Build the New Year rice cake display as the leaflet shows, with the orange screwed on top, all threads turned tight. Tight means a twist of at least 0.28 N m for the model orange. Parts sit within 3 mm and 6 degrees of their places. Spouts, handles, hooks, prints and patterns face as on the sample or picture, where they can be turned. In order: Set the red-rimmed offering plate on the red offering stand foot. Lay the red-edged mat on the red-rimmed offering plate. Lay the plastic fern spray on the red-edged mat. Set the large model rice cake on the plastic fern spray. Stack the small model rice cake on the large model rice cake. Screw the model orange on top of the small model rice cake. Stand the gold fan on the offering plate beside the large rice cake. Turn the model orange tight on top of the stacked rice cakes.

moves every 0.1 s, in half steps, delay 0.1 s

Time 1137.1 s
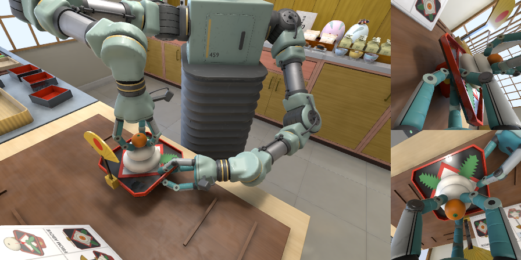C539 R467591344500600499503499400036t500473646i523504644m480520644e408518381 L482611333401513500487401501001t500510645i506494646m497494646e593594378

R495542503503524501500
R495540503503520501500
R495540503503518501500
R493540504502520499500
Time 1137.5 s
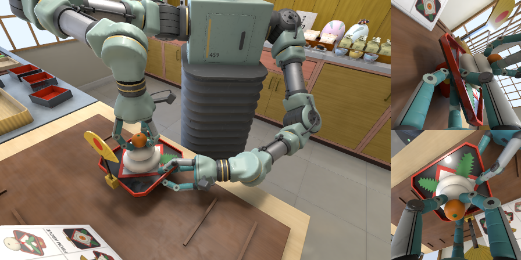C539 R467591344499600499491499400036t500473646i522503643m481521644e409517381 L482611333401512500488401501001t500510645i507494646m497494646e593594378

R493540504502528499500
R493540504502536499500
R493540504502544499500
R495540503502546499500
